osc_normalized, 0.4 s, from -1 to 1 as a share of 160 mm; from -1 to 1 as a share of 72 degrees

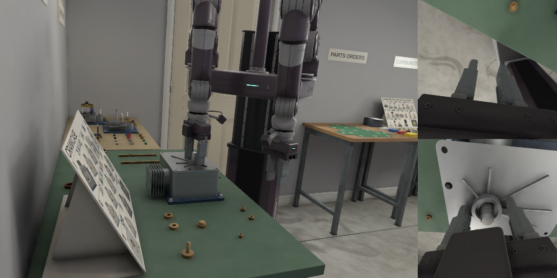R 297 -45 118, -1 -1 -100, -42 -91 1, 60. L 245 219 101, 0 0 -100, -39 -92 0, 32. Base. Camera 1172 485 426, -85 -47 -23, -50 86 8

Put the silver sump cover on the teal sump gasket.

[0.007, 0.003, 0.066, 0.000, 0.000, 0.000, -0.28, 0.002, 0.001, -0.001, 0.000, 0.000, 0.000, 0.31, 0.000, 0.000, 0.000]
